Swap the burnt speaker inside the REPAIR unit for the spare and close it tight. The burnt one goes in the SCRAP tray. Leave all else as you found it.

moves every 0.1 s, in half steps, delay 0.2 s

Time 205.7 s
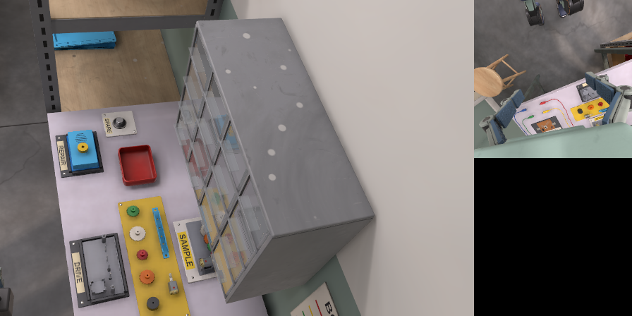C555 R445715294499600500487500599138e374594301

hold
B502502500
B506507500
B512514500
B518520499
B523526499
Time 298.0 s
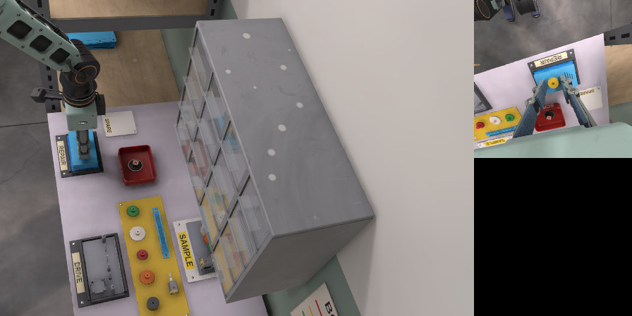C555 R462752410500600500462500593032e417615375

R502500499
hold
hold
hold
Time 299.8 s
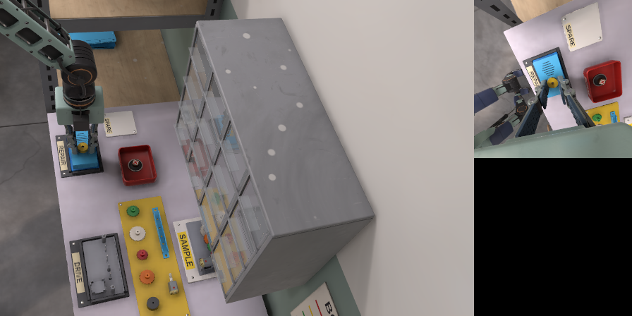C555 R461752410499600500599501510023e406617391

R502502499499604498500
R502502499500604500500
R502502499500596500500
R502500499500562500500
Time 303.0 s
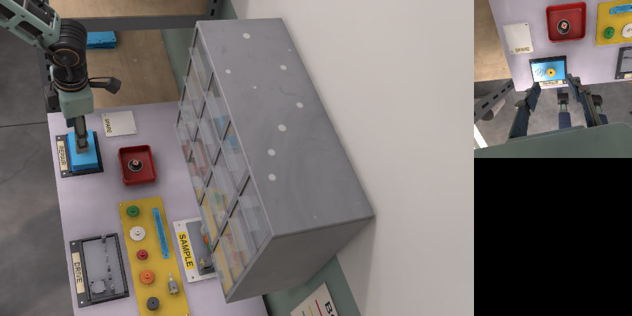C555 R457735407501600501551500414078e388608392

R489486492498482501500
R496494497
hold
hold
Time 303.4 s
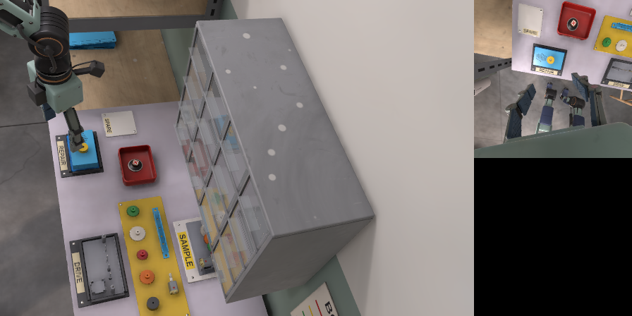C555 R453729404501600500568500427089e385604387

hold
hold
hold
hold
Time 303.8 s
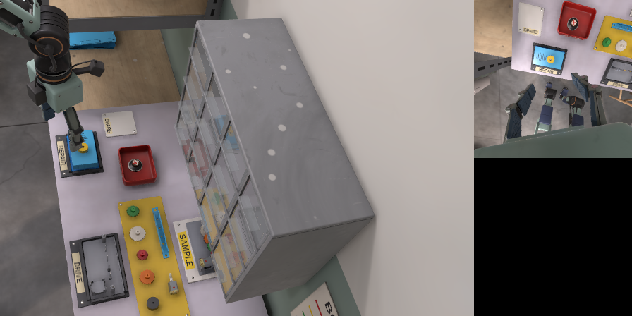C555 R453729404500600500568500426089e385604388

hold
hold
hold
hold
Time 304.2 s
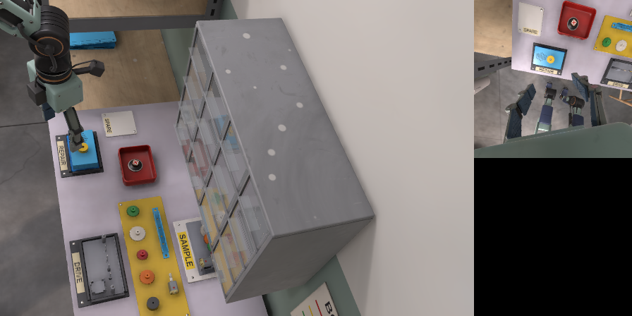C555 R453729404500600500568500426089e385604388

done
